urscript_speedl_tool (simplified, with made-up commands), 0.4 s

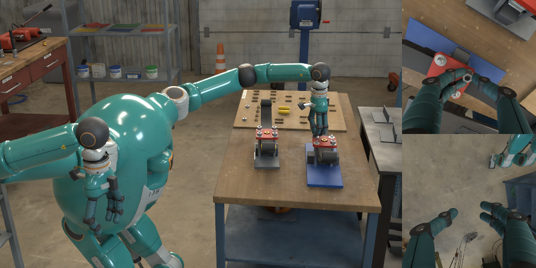R -251 653 950, 0 100 0, 42 0 91, 40, tips 0 -29 145, 12 28 146, -12 28 146. L 410 759 1664, 0 100 1, -29 -1 96, 8, tips 0 13 145, 12 -13 146, -12 -12 146. Base. Camera 886, -1 41 91, 100 4 0

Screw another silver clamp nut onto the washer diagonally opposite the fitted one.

right: speedl(in_tool([0.000, 0.000, 0.000, 0.00, 0.00, 0.00]), a=5)
right: rq_move(173)
right: set_thumb([0.000, 0.000, 0.000])
right: set_index([0.000, 0.000, 0.000])
right: set_middle([0.000, 0.000, 0.000])
left: speedl(in_tool([-0.005, -0.001, 0.001, 0.00, 0.00, 1.90]), a=5)
left: rq_move(255)
left: set_thumb([0.000, -0.010, -0.004])
left: set_index([0.000, 0.007, -0.001])
left: set_middle([0.000, 0.009, -0.004])
set_base([0.000, 0.000, 0.000])
